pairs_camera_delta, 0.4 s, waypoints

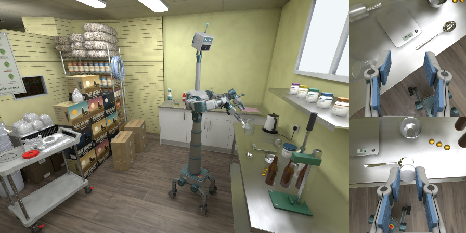R 577 29 1361, 66 75 4, -31 32 -90, 22. L 734 -83 1660, 42 86 -29, -80 20 -57, 49. Base. Camera 856, 0 -94 -34

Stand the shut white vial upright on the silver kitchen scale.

R: position x=+0 y=-1 z=+1 rotation rx=-0.1 ry=+0.0 rz=-0.1 grip=-22 | L: position x=+0 y=+0 z=+2 rotation rx=-0.1 ry=+0.0 rz=+0.0 | base forward=+52 left=+63 turn_left=+7.6
